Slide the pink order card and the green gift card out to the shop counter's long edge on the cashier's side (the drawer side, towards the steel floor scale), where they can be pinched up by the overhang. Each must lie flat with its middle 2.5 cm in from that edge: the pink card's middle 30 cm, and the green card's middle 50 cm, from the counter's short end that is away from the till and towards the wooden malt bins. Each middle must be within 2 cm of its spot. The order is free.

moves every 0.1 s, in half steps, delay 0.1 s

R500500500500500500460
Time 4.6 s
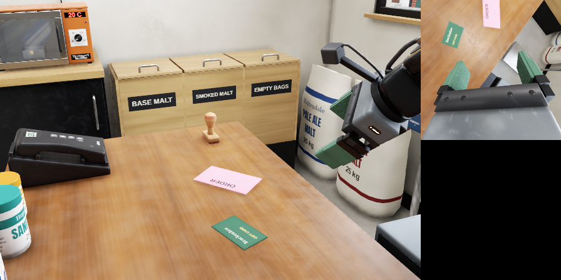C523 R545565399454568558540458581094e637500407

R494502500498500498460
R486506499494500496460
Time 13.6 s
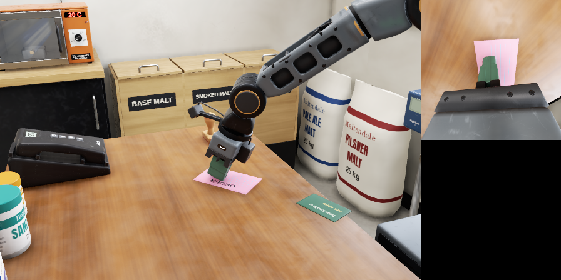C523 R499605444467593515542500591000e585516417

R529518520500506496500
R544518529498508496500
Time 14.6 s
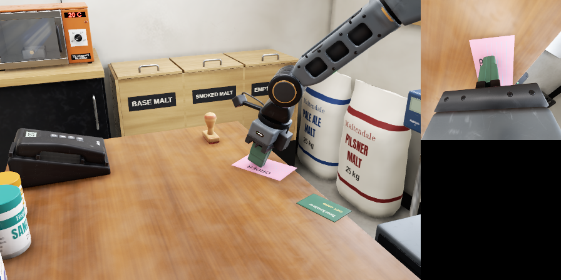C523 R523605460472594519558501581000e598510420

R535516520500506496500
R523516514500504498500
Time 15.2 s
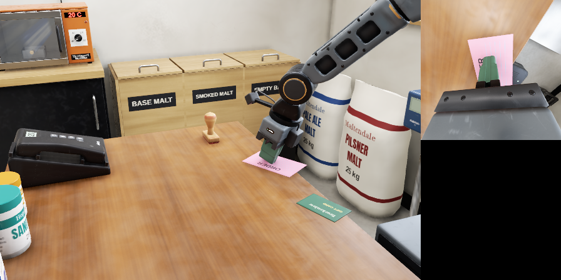C523 R529605464473594520562501579000e601508421

R504482502500500498540
R504466502500500500540
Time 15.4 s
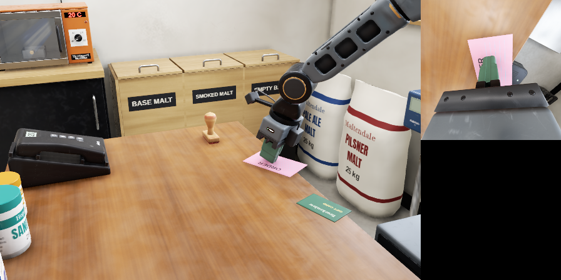C523 R529604464474594520562500579000e601508421

R504454500500502500540
R506432498500502500540
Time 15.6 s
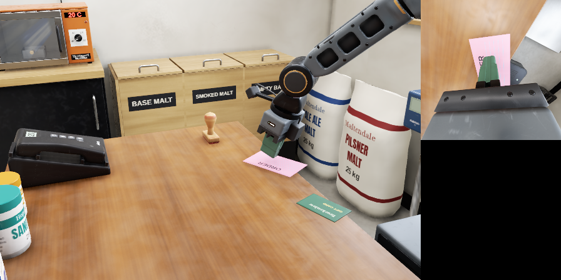C523 R529602464474594520562500579000e603507420

R510418495500502500540
R515416491500502500540
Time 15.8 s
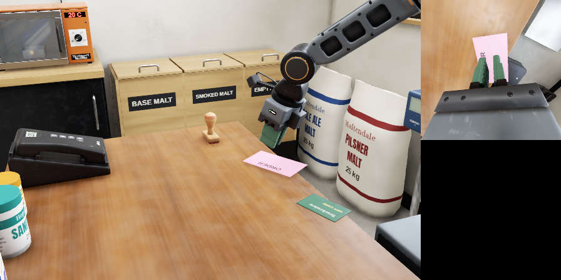C523 R530592464474594520563500578017e606506418

R517428491500502500540
R514452493500502500540
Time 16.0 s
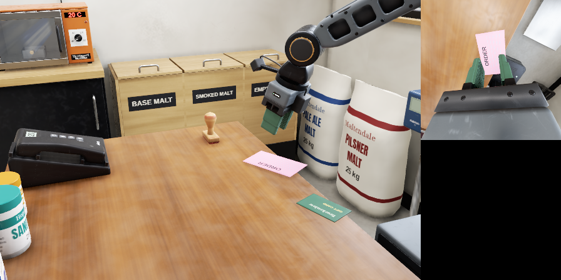C523 R532584463474594521563501578035e611504415

R510470495500500500540
R504486498498500498540
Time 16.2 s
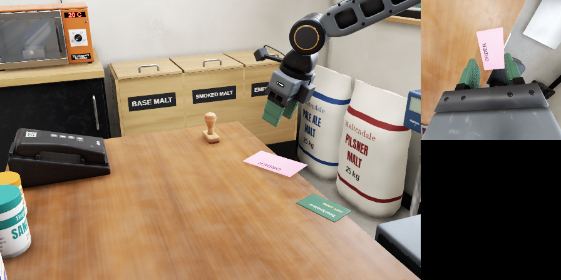C523 R533579462474594521564501577053e615502413

R500496500498500500536
R500502500500500500500
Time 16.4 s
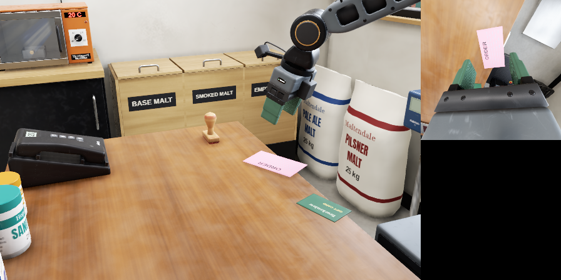C523 R534578462474594520563501577067e616502413

hold
R500500500
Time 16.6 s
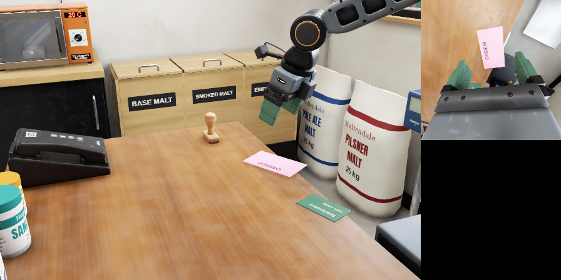C523 R534578462474594520563501577085e616502413

hold
hold
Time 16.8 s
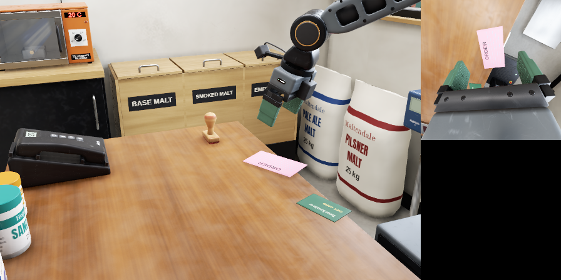C523 R534578462474594520563501577094e616502413

hold
hold
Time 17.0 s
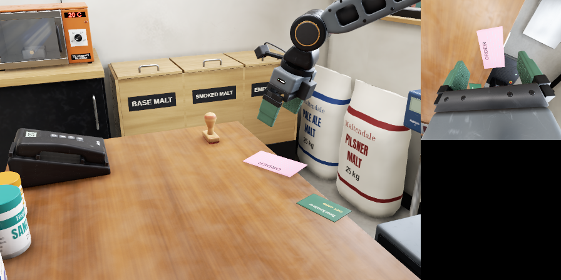C523 R534578462474594520563501577094e616502413

hold
hold
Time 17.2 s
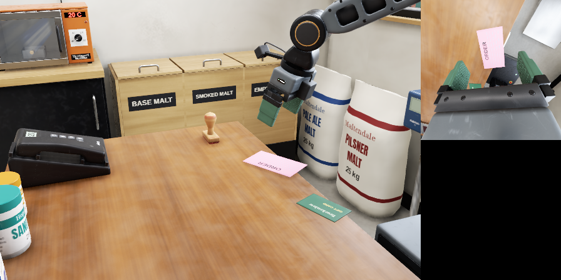C523 R534578462474594520563501577094e616502413

hold
hold
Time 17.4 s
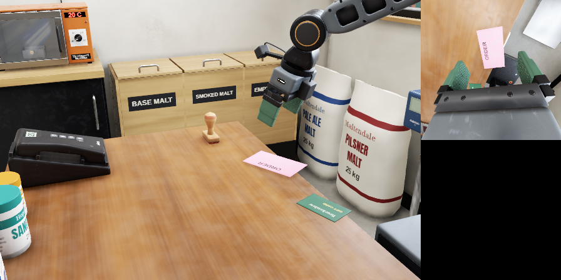C523 R534578462474594520563501577094e616502413

hold
hold
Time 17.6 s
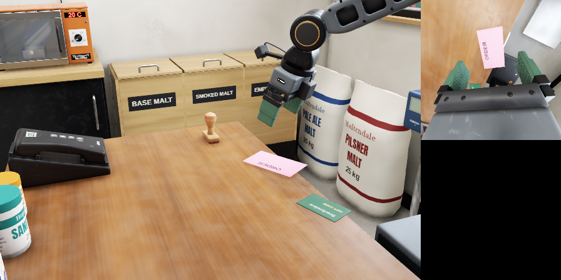C523 R534578462474594520563501577094e616502413

hold
hold
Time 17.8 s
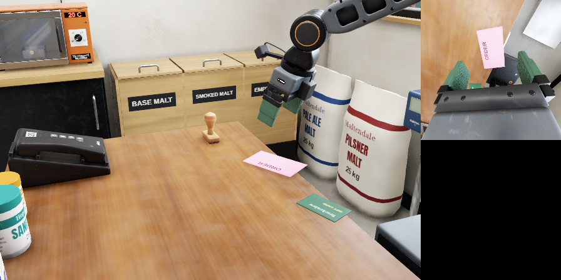C523 R534578462474594520563501577094e616502413

done
